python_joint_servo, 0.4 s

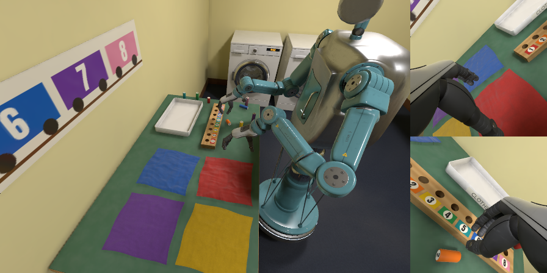R joints 19 13 -23 96 2 -70 25, 508 -172 88, 1 0 -100, 100 0 1, 18, tips 15 30 124, 21 63 125, 4 64 126. L joints 22 54 -37 133 25 -82 55, 402 243 193, 0 0 -100, -100 0 0, 96, tips 15 12 123, 21 -106 124, 4 -106 125. Torso joints 396. Base. Camera 421 899 818, 15 -74 -66, -98 -20 1
right.servo_j([0.331, 0.219, -0.406, 1.677, 0.035, -1.228, 0.440])
right.gripper.move(0.018)
right.move_thumb(0.015, 0.030, 0.124)
right.move_index(0.021, 0.063, 0.125)
right.move_middle(0.004, 0.064, 0.126)
left.servo_j([0.391, 0.941, -0.654, 2.322, 0.434, -1.428, 0.965])
left.gripper.move(0.096)
left.move_thumb(0.015, 0.012, 0.123)
left.move_index(0.021, -0.106, 0.124)
left.move_middle(0.004, -0.106, 0.125)
torso.move(0.396)
base.move(0.000, 0.000, 0.000)

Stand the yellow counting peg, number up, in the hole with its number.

right.servo_j([0.453, 0.211, -0.584, 1.568, 0.019, -1.212, 0.608])
right.gripper.move(0.019)
right.move_thumb(0.015, 0.029, 0.124)
right.move_index(0.021, 0.064, 0.125)
left.servo_j([0.389, 0.941, -0.655, 2.321, 0.431, -1.426, 0.965])
